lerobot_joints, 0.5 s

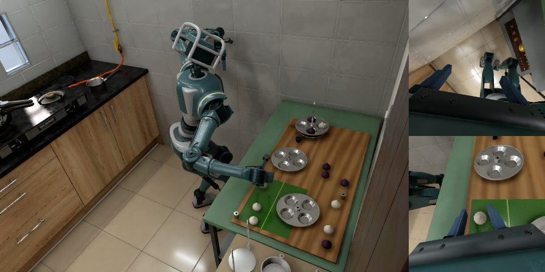R joints 107 134 -102 92 -56 96 -94, 157 -552 84, 39 59 -71, 84 -55 0, 45. L joints 13 116 21 133 132 -96 47, 251 299 267, 0 0 -100, 0 -100 0, 110. Torso joints 294. Base. Camera -266 -1489 1143, 15 78 -61, 95 -27 -12
{"right_j1.pos": 106.7, "right_j2.pos": 133.6, "right_j3.pos": -101.5, "right_j4.pos": 92.5, "right_j5.pos": -56.4, "right_j6.pos": 95.9, "right_j7.pos": -93.9, "right_grip.pos": 41, "left_j1.pos": 13.2, "left_j2.pos": 115.9, "left_j3.pos": 20.8, "left_j4.pos": 132.5, "left_j5.pos": 132.2, "left_j6.pos": -95.7, "left_j7.pos": 46.6, "left_grip.pos": 100, "t1.pos": 294.1, "forward.pos": 0.0, "left.pos": 0.0, "turn_left.pos": 0.0}

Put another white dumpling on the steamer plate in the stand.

{"right_j1.pos": 106.8, "right_j2.pos": 133.7, "right_j3.pos": -102.8, "right_j4.pos": 92.1, "right_j5.pos": -56.8, "right_j6.pos": 95.3, "right_j7.pos": -94.9, "right_grip.pos": 41, "left_j1.pos": 13.2, "left_j2.pos": 115.9, "left_j3.pos": 20.9, "left_j4.pos": 132.5, "left_j5.pos": 132.2, "left_j6.pos": -95.6, "left_j7.pos": 46.6, "left_grip.pos": 100, "t1.pos": 294.0, "forward.pos": -0.2, "left.pos": -0.1, "turn_left.pos": 0.0}
